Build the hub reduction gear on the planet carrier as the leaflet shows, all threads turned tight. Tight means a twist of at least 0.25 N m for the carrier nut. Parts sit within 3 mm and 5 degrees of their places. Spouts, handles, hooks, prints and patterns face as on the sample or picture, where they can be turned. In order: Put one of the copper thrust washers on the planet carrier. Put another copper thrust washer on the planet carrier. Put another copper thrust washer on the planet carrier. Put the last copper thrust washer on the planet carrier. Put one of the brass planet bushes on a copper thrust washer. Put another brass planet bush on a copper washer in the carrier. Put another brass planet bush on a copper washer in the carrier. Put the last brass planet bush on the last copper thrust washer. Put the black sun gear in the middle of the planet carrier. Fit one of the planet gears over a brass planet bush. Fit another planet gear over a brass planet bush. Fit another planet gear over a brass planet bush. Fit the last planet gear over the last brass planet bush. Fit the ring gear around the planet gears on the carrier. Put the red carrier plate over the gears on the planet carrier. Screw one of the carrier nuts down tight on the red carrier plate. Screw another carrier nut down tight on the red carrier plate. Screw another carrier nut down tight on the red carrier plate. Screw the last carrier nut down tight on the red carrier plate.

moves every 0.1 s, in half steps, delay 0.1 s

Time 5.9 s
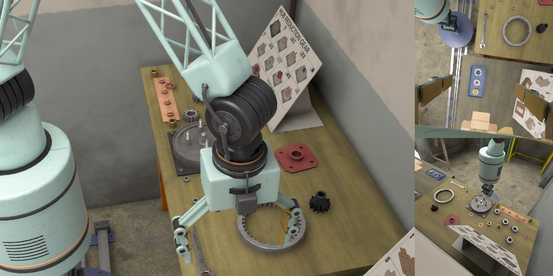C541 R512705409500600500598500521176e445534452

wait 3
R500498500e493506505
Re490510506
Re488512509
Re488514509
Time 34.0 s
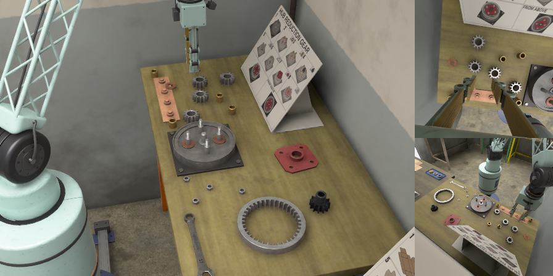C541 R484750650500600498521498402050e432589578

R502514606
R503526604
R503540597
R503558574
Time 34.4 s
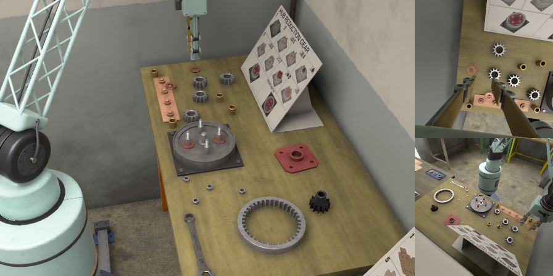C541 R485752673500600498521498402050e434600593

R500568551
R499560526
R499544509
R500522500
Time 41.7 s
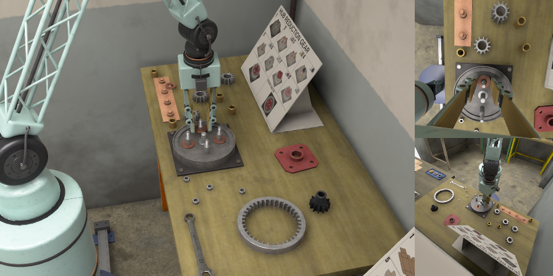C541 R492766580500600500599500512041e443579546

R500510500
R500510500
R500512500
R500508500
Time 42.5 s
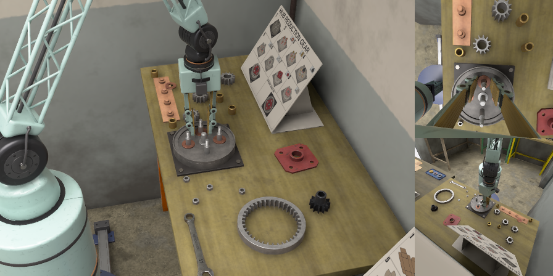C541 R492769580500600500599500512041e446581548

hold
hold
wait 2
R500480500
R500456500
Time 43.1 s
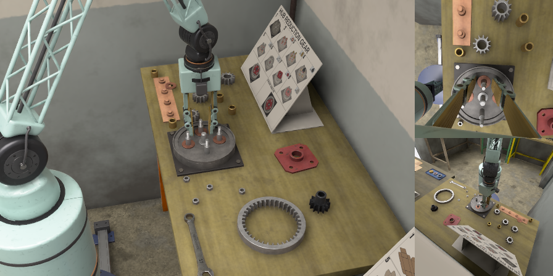C541 R492769580500600500599500512050e446581548

R498428501
R495418510
R483434541
R474464572
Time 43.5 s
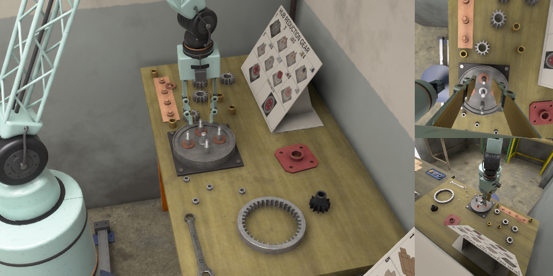C541 R491755581501600500599499512050e436574541

R466488590
R464498595501498502500
R464502597501496502500
R464502595503496501500
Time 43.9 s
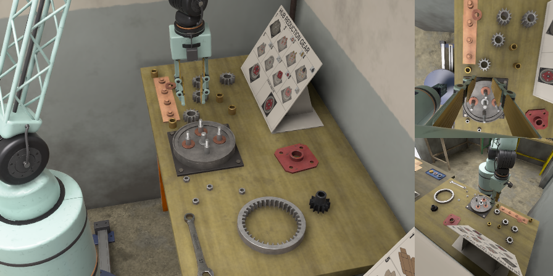C541 R485750599501600499599499512050e430574549

R462500596505496502500
R462502596503496503500
R462502596503494503500
R463504598504494500500
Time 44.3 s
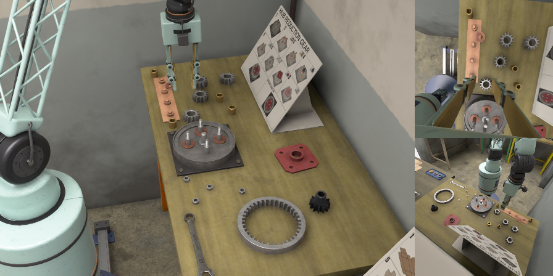C541 R477750619501600498599500515050e426577560

R464508595504496500500
R464514595503496503500
R466526590
R468540585504498500500
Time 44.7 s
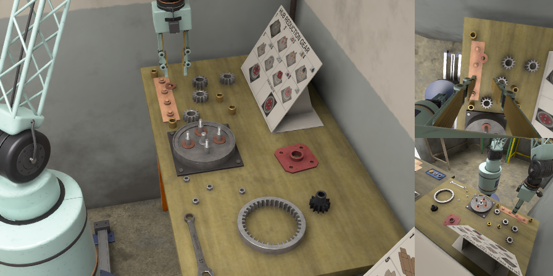C541 R469752640501600498598500519050e423583573

R476556565504498500500
R484564542
R493556520
R496540506
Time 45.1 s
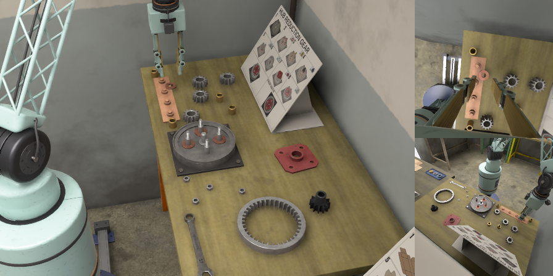C541 R463763654500600498598500520050e424591586

R499522498
hold
hold
hold
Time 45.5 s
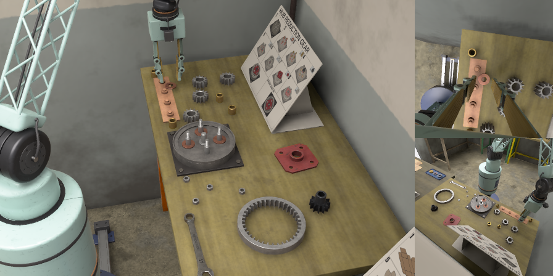C541 R463768655500600499598500520050e426594589

R501514502
R500526500
R500532500
R500526500
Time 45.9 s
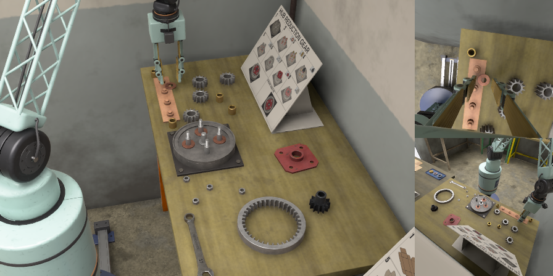C541 R463771655500600500598500520050e426595590

R500520500
R500514500
hold
hold
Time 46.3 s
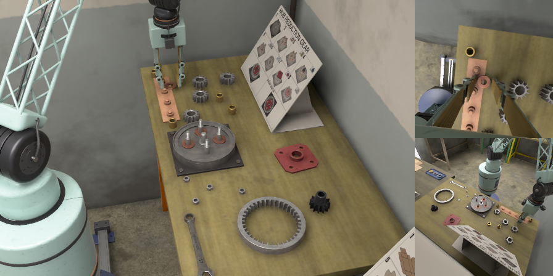C541 R463775655500600500598500520050e428597593

R500502500502498499489
hold
R500502500500500500500
hold
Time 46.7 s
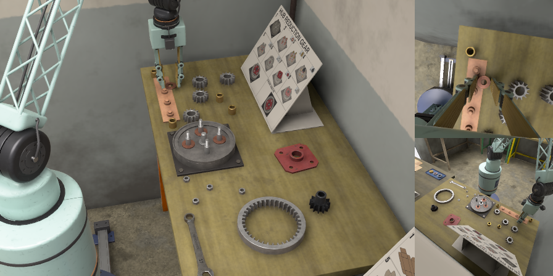C541 R463775655500600500598500521041e428597592

hold
hold
R500488500
R500470500
R499440498
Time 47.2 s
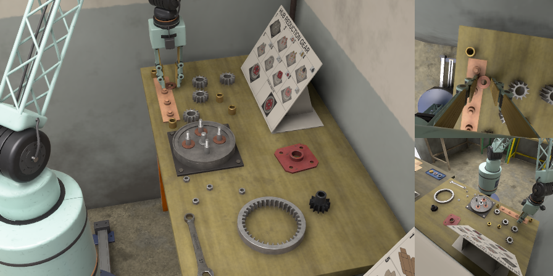C541 R463775655500600500598500521041e428597592

R502420495
R511414472
R520424445
R527446419
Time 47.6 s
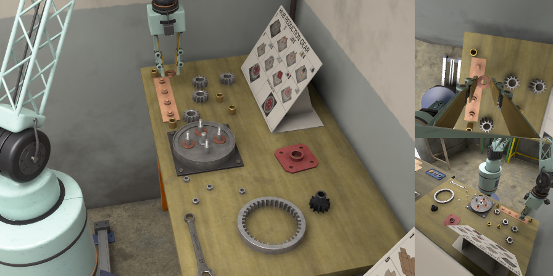C541 R464759653500600501598500521041e423588582

R531468402
R535488396
R536494394
R537498396
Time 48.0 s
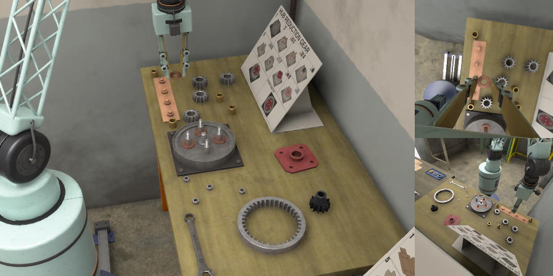C541 R470751633500600502598500521041e424579566

R535500395
R535502395
R536500394
R536500394
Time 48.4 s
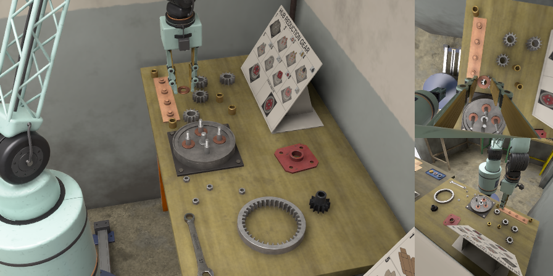C541 R478750610499600502598500521041e427575553

R536502394
R536502394
R537502396
R536500394
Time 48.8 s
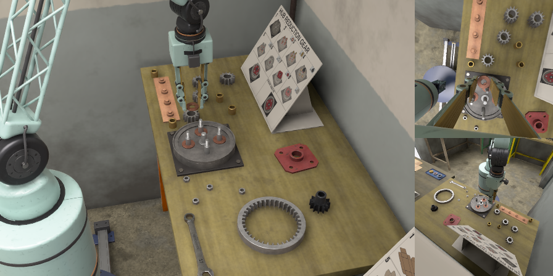C541 R486750587499600502598500521041e430572541

R536500394
R532504400
R529510414
R522520440
